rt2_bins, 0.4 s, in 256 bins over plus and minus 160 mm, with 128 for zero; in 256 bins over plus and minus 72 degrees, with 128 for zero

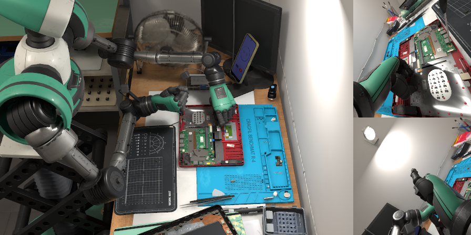R 455 93 214, 76 55 34, 55 -83 11, 0, tips 54 100 77, 23 46 56, 5 44 53, -12 42 47, -29 41 44. L 547 112 10, 1 -1 -100, -26 96 -2, 1, tips 18 -35 107, 18 -59 108, 6 -43 74, -10 -40 66, -22 -39 60. Base. Camera 439 -1183 1246, -2 73 -68, 100 -3 -6

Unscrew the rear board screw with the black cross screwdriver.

0 118 134 128 128 128 155 255 128 128 128 128 128 128 128 128 128 128 128 128 128 128 128 128 128 128 128 128 128 252 128 128 128 128 128 128 128 128 128 128 128 128 128 128 128 128 128 128
